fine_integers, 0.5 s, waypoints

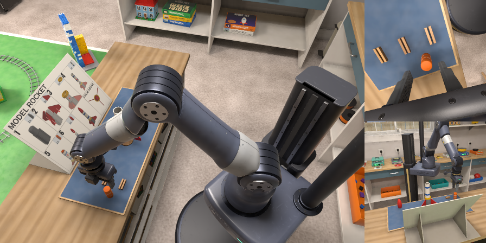R 385 -363 113, 0 0 -100, -49 87 1, 50. Base. Camera 445 115 970, -41 -46 -79, -75 67 0
38487,-36343,11252,7955,-30360,-81,4990,0,0,0

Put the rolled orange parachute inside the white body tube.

39016,-35801,9221,8110,-30353,-89,4990,31,-24,1
